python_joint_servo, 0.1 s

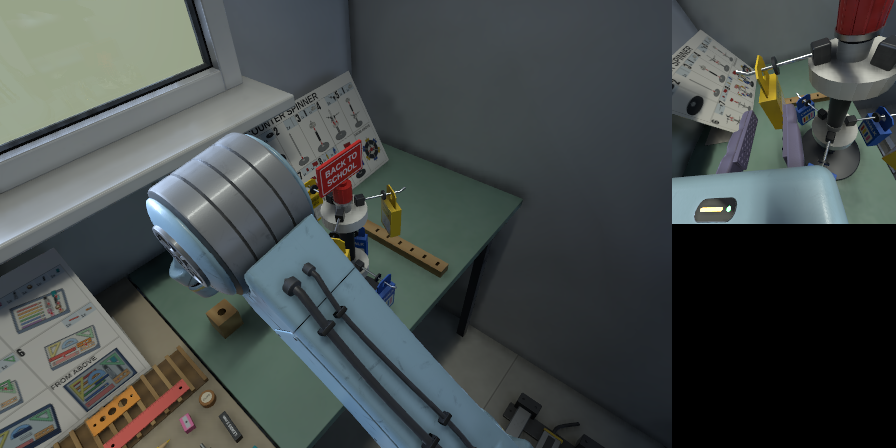R joints -9 40 -11 105 -106 91 -62, 565 -179 267, 0 -98 -18, -100 0 -1, 31. Torso joints 465. Base. Camera 128 137 738, 53 -50 -69, -73 -68 -8
arm.servo_j([-0.154, 0.699, -0.186, 1.841, -1.854, 1.588, -1.091])
arm.gripper.move(0.031)
torso.move(0.465)
base.move(0.000, 0.000, 0.000)

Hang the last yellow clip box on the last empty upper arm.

arm.servo_j([-0.215, 0.708, -0.162, 1.805, -1.827, 1.672, -1.148])
arm.gripper.move(0.071)
